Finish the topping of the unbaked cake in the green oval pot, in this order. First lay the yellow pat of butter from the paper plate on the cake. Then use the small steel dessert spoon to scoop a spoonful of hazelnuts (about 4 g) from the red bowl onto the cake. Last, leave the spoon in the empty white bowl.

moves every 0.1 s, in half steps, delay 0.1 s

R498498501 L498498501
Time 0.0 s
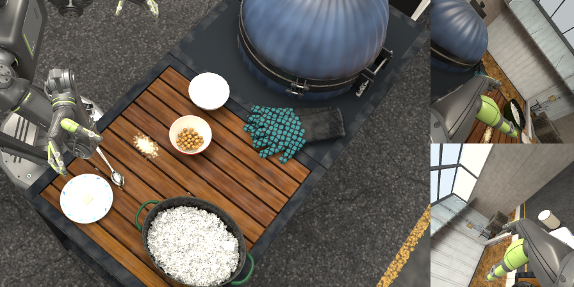C566 R441820377572501430430504428096t515488623i521606624m504606625r487607622l472604602e429894419 L466859516507503400400496493096t515512623i521394624m504394625r487393622l472396602e400922573

Rm500498500
Ri498500500m500481499r500489501l500498501
Ri496500500m500456485r500458494l502476507
Ri495500500m502444462r502436467l506446496
Rm502458456r503448447l507438468
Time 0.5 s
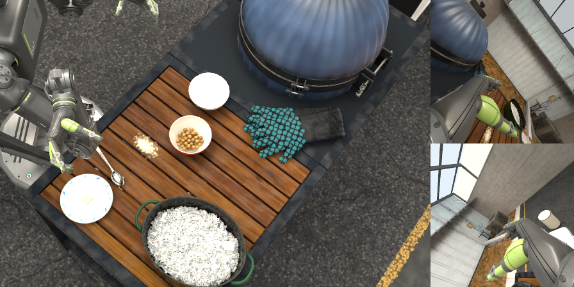C566 R441820377572502430430504428087t515488623i518605624m504574618r487579621l473590608e429894419 L467859516507503400400495493096t515512623i521394624m504394625r487393622l472396602e400922573

Ri498500500m502481468r502475456l504461454
Rl502488462
Rm500499493
Rt500501500i499499500m500500495r500501495l501501494
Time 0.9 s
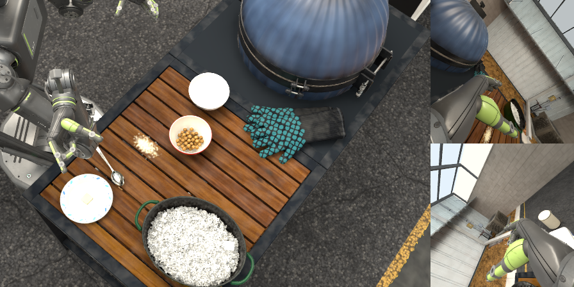C566 R441820377572502430430504428072t515488623i516605624m506544579r490539571l478539563e429894419 L467859516507503400400496493096t515512623i521394624m504394625r487393622l472396602e400922573

R502502499501496502500t500511501i499489501l500500498e504502512
R509508495504492507500t500514501e508504529
R521522487508484516500t500514499i500485496e506506526
R536536477510476524500t500511493i500487489
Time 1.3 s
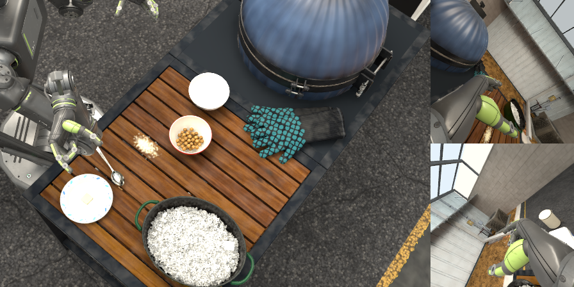C566 R443822376575506434434502425055t515499624i515595625m506544574r490540567l478539560e430895422 L466859516507503400400496493096t515512623i521394624m504394625r487393622l472396602e400922573

R541550466511470530500t500513485i501486483
R540562455512466537500t500511485i501489487
R529578447509462540500t500505491i501497493
R514592444507462541500t500502497i500501500e452536471
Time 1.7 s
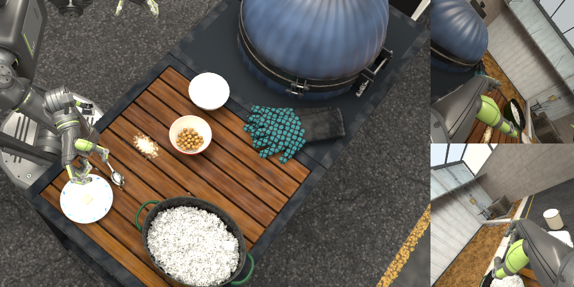C566 R453835368584531454453495412031t516515610i516577608m506544574r490540567l478539560e428897422 L467859516507503400400495493096t515512623i521394624m504394625r487393622l472396602e400922573

R498602447505464540500t501503498i500499500e440544470
R486610455502464539500e431550479
R477612467500466536500e426554491
R469612478497468535500t500501499i500499499e414554499
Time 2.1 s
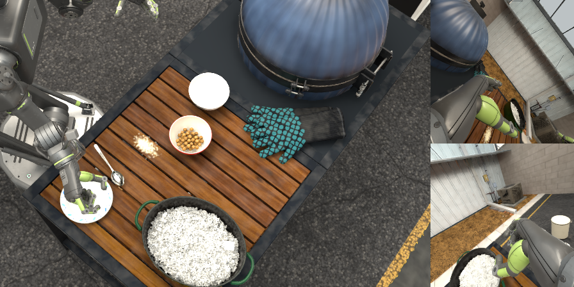C566 R452860358580557479482489402028t516517607i516576608m506544574r490540567l478539560e415907417 L466859515507503400400496493096t515512623i521394624m504394625r487393622l472396602e400922573

R462612492495470534500e402554505
R461610502494470532500e400552515
R460610514493470530500
R459606525490470530500e396540539
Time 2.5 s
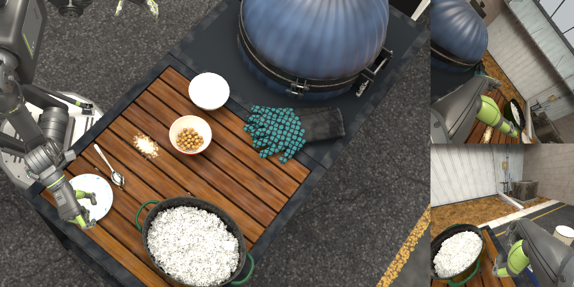C566 R444886357566575494509484402027t516518607i516575607m506544574r490540567l478539560e395918418 L466859515507503400400496493096t515512623i521394624m504394625r487393622l472396602e400922573

R457604535487470531500e372532536
R455604543485470532500e335514523
R454600550484468530500e313490512
R454594559481466530500e322468512
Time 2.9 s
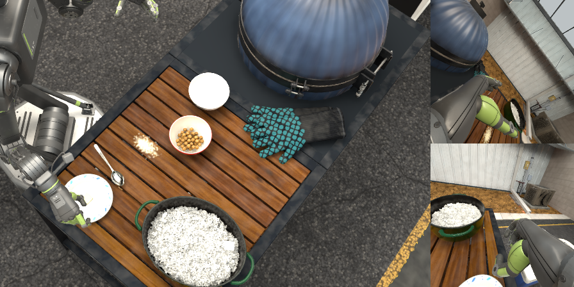C566 R434909365547588498536479409027t516518607i516575607m506544574r490540567l478539560e366925425 L466859516507503400400496493096t515512623i521394624m504394625r487393622l472396602e400922573

R451590567480464531500e342452515
R450584574477464530500e358438516
R454570573476466528500e378430508
R459552566476468523500e410438508
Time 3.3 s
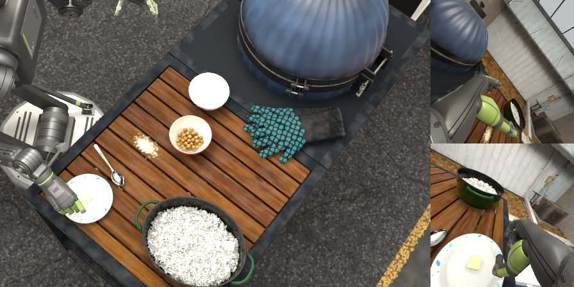C566 R423929380527596493563476426027t516518607i516575607m506544574r490540567l478539560e331915429 L466859516507503400400496493096t515512623i521394624m504394625r487393622l472396602e400922573

R468536552480474519500e435448499
R478522536486482512500e458462497
R489510519492490506500e479480499
Re494494501
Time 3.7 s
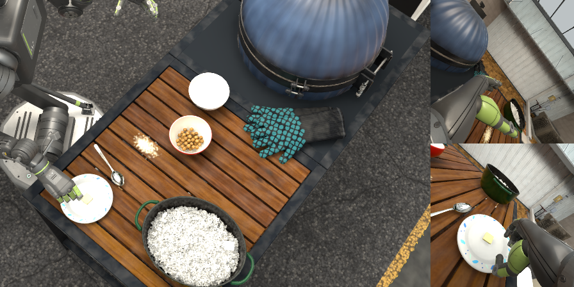C566 R416936389517597483578476442027t516518607i516575607m506544574r490540567l478539560e316904429 L466859516507503400400496493096t515512623i521394624m504394625r487393622l472396602e400922573

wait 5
R503498501
hold
hold
R503500501501500502500
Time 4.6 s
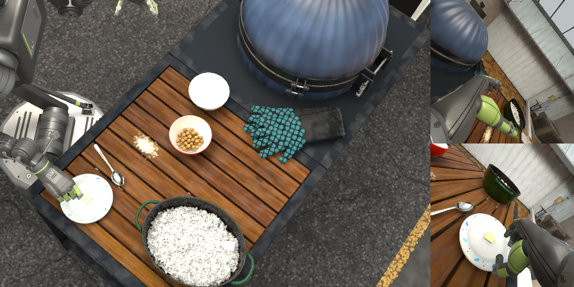C566 R416936389517597483578476443027t516518607i516575607m506544574r490540567l478539560e315903429 L466859516507503400400496493096t515512623i521394624m504394625r487393622l472396602e400922573

R513508498505500506500
R527520495510502511500
R540532491517504516500
R549540491522506520500
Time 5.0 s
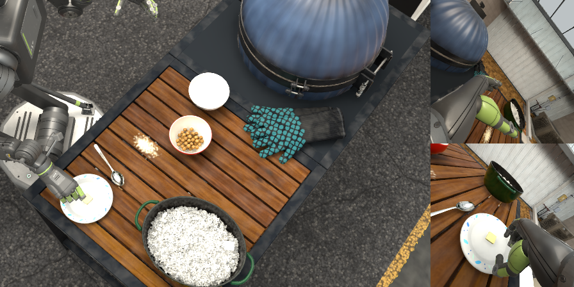C566 R419939389513598486579482441027t516518607i516575607m506544574r490540567l478539560e319906425 L466859516507503400400496493096t515512623i521394624m504394625r487393622l472396602e400922573

R541534493518506518500
R527526495513504512500
R511522499
R503518501
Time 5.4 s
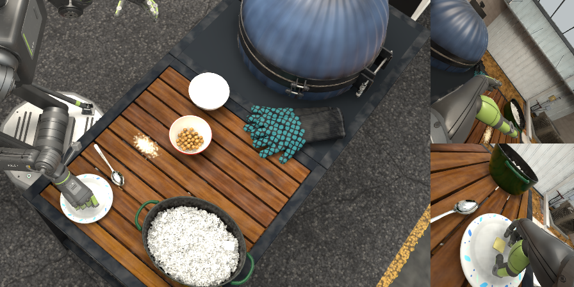C566 R427946388500600500577500437027t516518607i516575607m506544574r490540567l478539560e333912416 L466859515507503400400496493096t515512623i521394624m504394625r487393622l472396602e400922573

R499510503
R499506503
Ri500500501
hold
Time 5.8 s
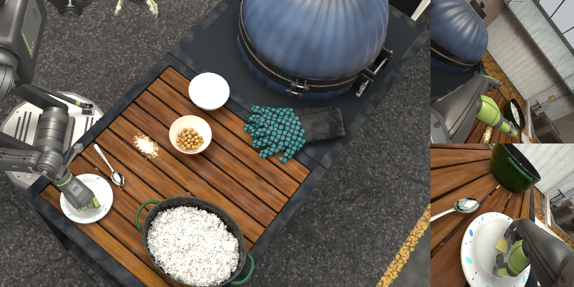C566 R427948388501600500577499437026t516518606i516575607m506544574r490540567l478539560e334912416 L466859516507503400400496493096t515512623i521394624m504394625r487393622l472396602e400922573

Rt501505500i500496501
hold
hold
Ri500496501
Ri500496501
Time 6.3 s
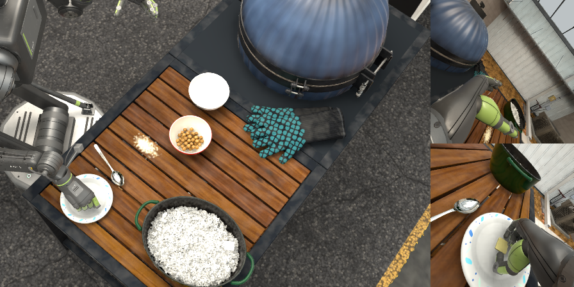C566 R427948388501600500577499437020t517523606i517572607m506544574r490540567l478539560e334912416 L466859516507503400400496493096t515512623i521394624m504394625r487393622l472396602e400922573

Ri500496501
Rt499496500i500496501
Ri500496501
Ri501496501
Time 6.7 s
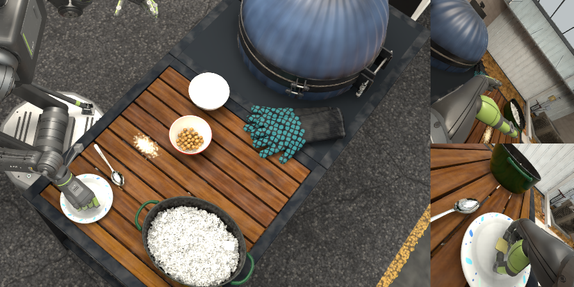C566 R427949388501600500577499437019t516522606i517568607m506544574r490540567l478539560e334912416 L466859516507503400400496493096t515512623i521394624m504394625r487393622l472396602e400922573

Ri500496501
Ri500496501
Ri500496501
Ri500501501
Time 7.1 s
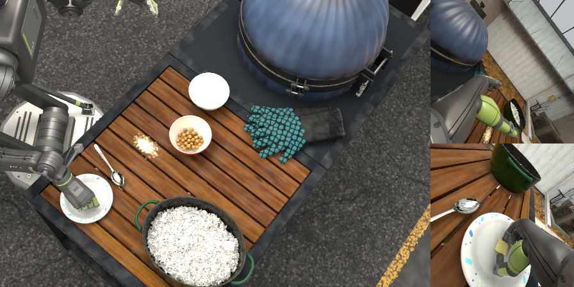C566 R428948388501600500577499437019t516520606i518564607m506543574r490540567l478539560e334912416 L466859516507503400400496493096t515512623i521394624m504394625r487393622l472396602e400922573

Rt501502500i500499500m500500499r500500498l501500499
R496504502t501503500i500498500m500500497r500500497l501500497
R498498501i500498500
R498490501t500502500i500497500m500500497r500500497l500500497
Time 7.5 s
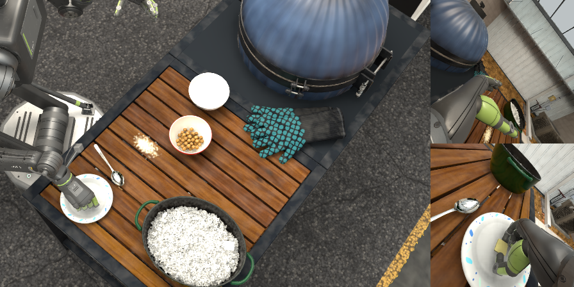C566 R427948388501600500577499437017t516521606i518563607m506544572r490540564l479539558e334912416 L466859516507503400400496493096t515512623i521394624m504394625r487393622l472396602e400922573

R500484500t500502500m500500497r500500497l500500498
R500480500i501496499m500500497l500500498
R501476502t500503499m500500497r500501497l500501498
R501476502
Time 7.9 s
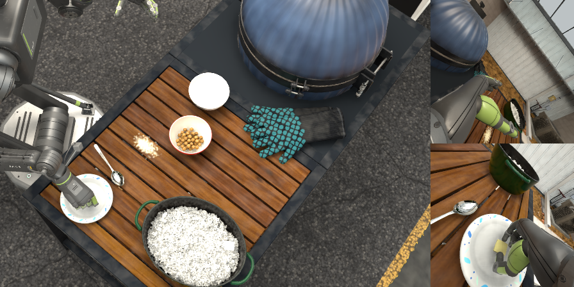C566 R427945388500600500577500437016t517522607i518563608m506544569r490540561l479539555e334912415 L466859516507503400400496493096t515512623i521394624m504394625r487393622l472396602e400922573

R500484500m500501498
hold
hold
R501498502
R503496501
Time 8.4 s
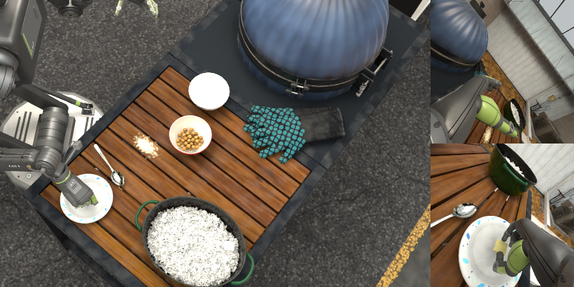C566 R427943388500600500577500437016t517523607i518563608m506545566r490541560l478540554e334912414 L466859516507503400400496493096t515512623i521394624m504394625r487393622l472396602e400922573

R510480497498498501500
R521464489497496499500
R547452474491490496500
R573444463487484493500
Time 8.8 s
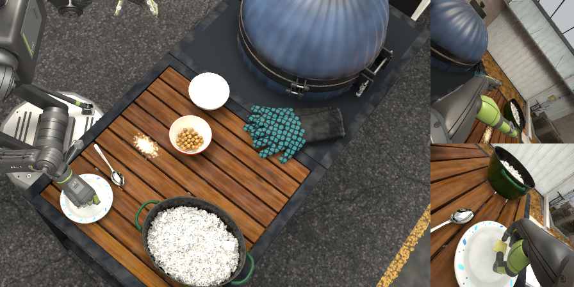C566 R431938386501600498579498438016t517523607i518563608m506545566r490541560l478540554e337912411 L466859516507503400400496493096t515512623i521394624m504394625r487393622l472396602e400922573

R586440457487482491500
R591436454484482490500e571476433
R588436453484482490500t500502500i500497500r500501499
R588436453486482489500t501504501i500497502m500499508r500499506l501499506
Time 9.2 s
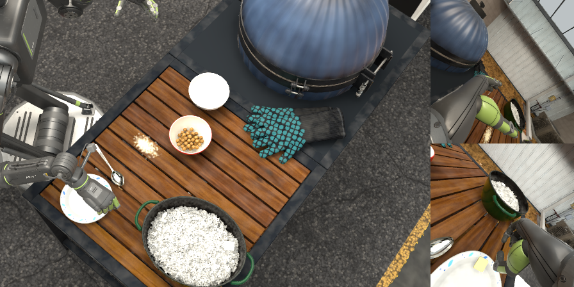C566 R450924375508599488586487451012t517525606i519559607m506545566r490541560l478540554e352908397 L466859515507503400400496493096t515512623i521394624m504394625r487393622l472396602e400922573

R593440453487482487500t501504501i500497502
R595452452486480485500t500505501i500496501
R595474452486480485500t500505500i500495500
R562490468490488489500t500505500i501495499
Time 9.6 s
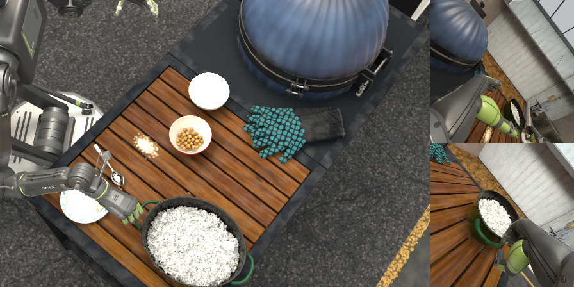C566 R471913364519596479590474465004t517530607i519555609m506543574r490540565l479539560e367901387 L466859515507503400400496493096t515512623i521394624m504394625r487393622l472396602e400922573

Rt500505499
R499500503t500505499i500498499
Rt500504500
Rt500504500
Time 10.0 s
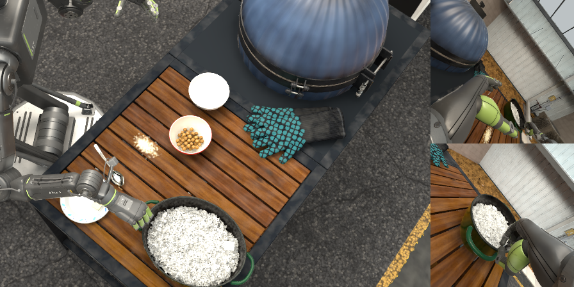C566 R476912361523595477590471469000t517536606i519551608m506543574r490540566l479539560e372900385 L466859515507503400400496493096t515512623i521394624m504394625r487393622l472396602e400922573

Rt500504500
R496498502500498500500t500494500i499511500
R491496505499492503500t499482501i498520500
R482494509500486504500t499481501
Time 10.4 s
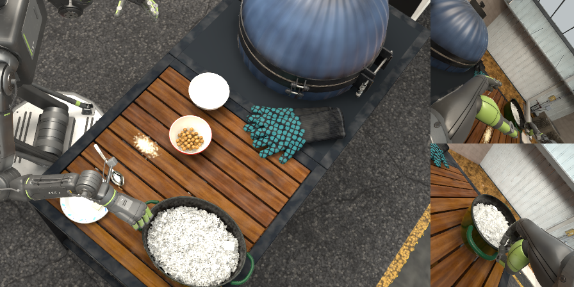C566 R476913361523595478591471470000t517536607i519557608m506544574r490540566l479539560e371900386 L466859515507503400400496493096t515512623i521394624m504394625r487393622l472396602e400922573

R471496514499476507500t499486500i498515500
R462498517500464509500
R453504522499456512500t500498499
R450512525497454513500
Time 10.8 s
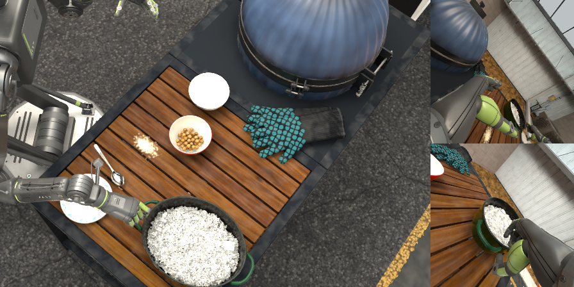C566 R469912364522596482597476491026t516519607i516575608m506544574r490540566l479539560e365895382 L466859515507503400400496493096t515512623i521394624m504394625r487393622l472396602e400922573

R448522526496452511500
R448528526495450512500
R448532526493450513500
R448534526493450513500
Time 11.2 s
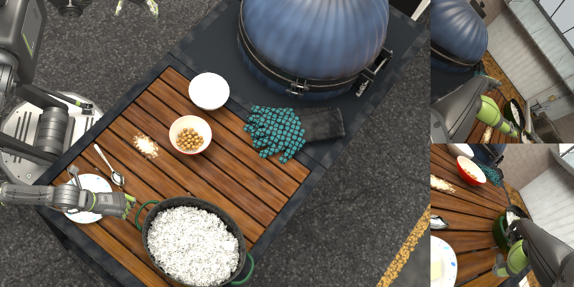C566 R458918370519597485595486528026t516519606i516576608m506544574r490540566l479539560e355890380 L466859515507503400400496493096t515512623i521394624m504394625r487393622l472396602e400922573

R446536527492450511500
R446536527491450509500
R448534526491450509500
R450534525490452507500
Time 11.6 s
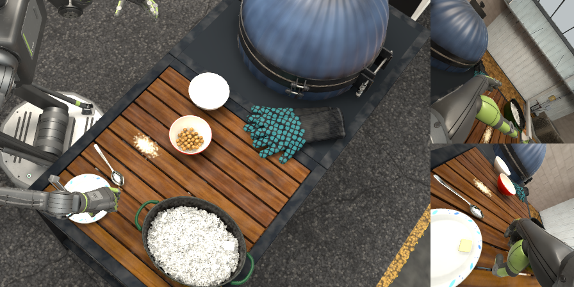C566 R446926375517597485579495562026t516519606i516576608m506544574r490540566l479539560e349888380 L466859515507503400400496493096t515512623i521394624m504394625r487393622l472396602e400922573

R455530525490458507500
R463524521491464505500
R473518514495474503500
R482510509496484502500
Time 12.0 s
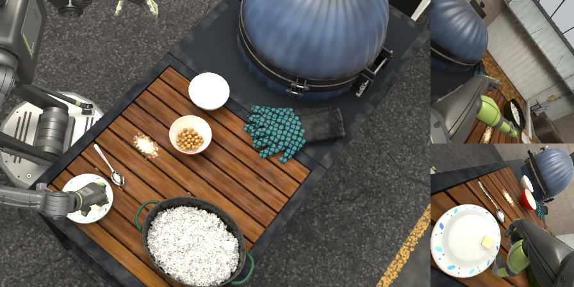C566 R437933380518597484557503582026t516519606i516576608m506544574r490540566l479539560e346887381 L466859515507503400400496493096t515512623i521394624m504394625r487393622l472396602e400922573

R492504506
hold
hold
hold
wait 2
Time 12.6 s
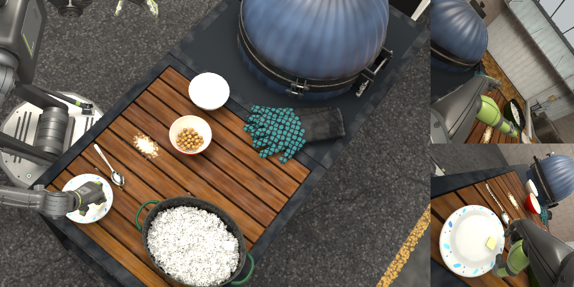C566 R436934380518597483553505585026t516519606i516576608m506544574r490540566l479539560e345887381 L466859515507503400400496493096t515512623i521394624m504394625r487393622l472396602e400922573

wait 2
R502508504505500506500
R505522506513500512500
R512538505522498516500
R513548507525498519500
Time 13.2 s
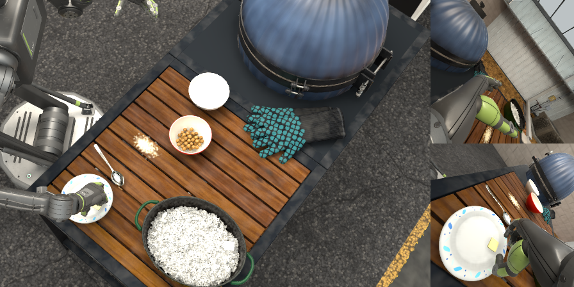C566 R437938381512599490553502585026t516519606i516576608m506544574r490540566l479539560e347887380 L466859516507503400400496493096t515512623i521394624m504394625r487393622l472396602e400922573

R510542506519500515500
R507530505512500510500
R502522504506500504500
R499518503
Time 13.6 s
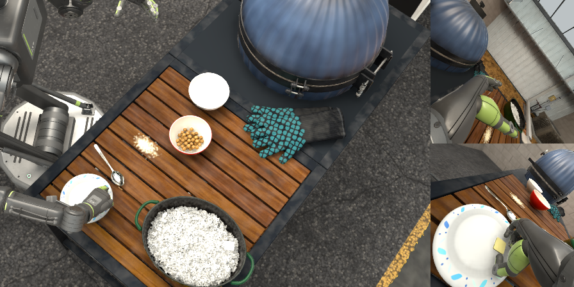C566 R438947382502600503552496585026t517519606i516576608m506544574r490540566l479539560e357889379 L466859515507503400400496493096t515512623i521394624m504394625r487393622l472396602e400922573

R496516502
Rt499500500
hold
hold
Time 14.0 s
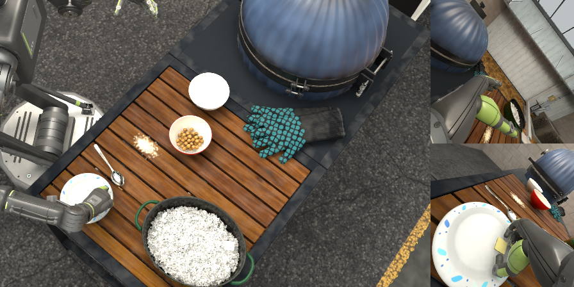C566 R438947383503600502553497585026t516518607i516575607m506544574r490540566l479539560e357890379 L466859516507503400400496493096t515512623i521394624m504394625r487393622l472396602e399922573

Rt500505500i500495500
hold
hold
Ri500495501
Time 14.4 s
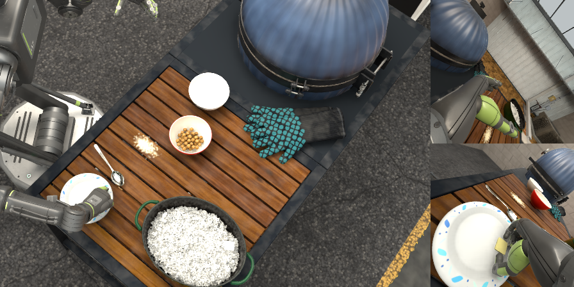C566 R438947383502600502553497585022t517520607i517571607m506544574r490540566l479539560e357890379 L466859516507503400400496493096t515512623i521394624m504394625r487393622l472396602e399922573

hold
Rt499498500i500496501
Ri501495500
Ri501495500
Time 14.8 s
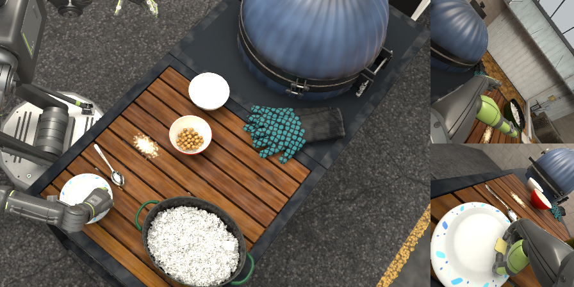C566 R438947383502600502553497585019t517521607i517566608m506543574r490540566l479539560e357890379 L466859516507503400400496493096t515512623i521394624m504394625r487393622l472396602e400922573

Rt499498500i501495500
Ri500498501
Rt499503500i500499500m500500499l500500499
Rt500505500i500499499m500500497r500500497l500500497
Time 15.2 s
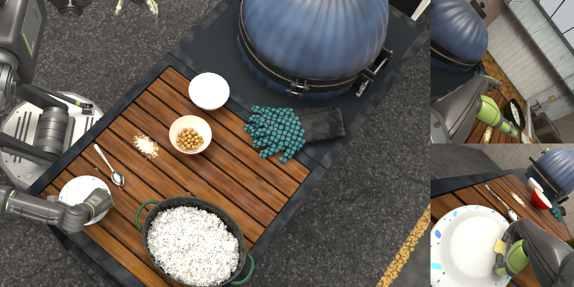C566 R438948383502600502553497585019t517519606i518562608m506543574r490540566l479539560e357890379 L466859516507503400400496493096t515512623i521394624m504394625r487393622l472396602e400922573

R498502501
R498490501i500497498m500500497r500500497
R499482503m500500497r500500497l501500498
R501478502t500500499m500500497l501501498
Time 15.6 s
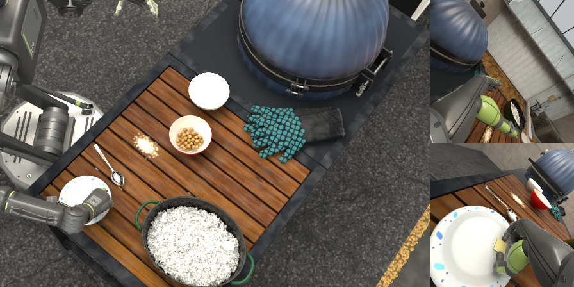C566 R438947383502600503553496585016t517523607i518564608m506544571r490540563l479539557e357890379 L466859515507503400400496493096t515512623i521394624m504394625r487393622l472396602e400922573

R498476501m500500497r500501498l500501498
R498474501m500500499
R501478502r500501500
R501488502
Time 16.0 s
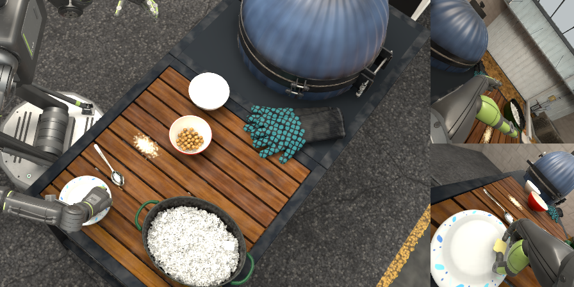C566 R438942383503600503553496585017t517522606i518563607m506544568r490540560l479540555e356888378 L466859516507503400400496493096t515512623i521394624m504394625r487393622l472396602e400922573

hold
hold
R502478499500502500500
R509458495502506499500
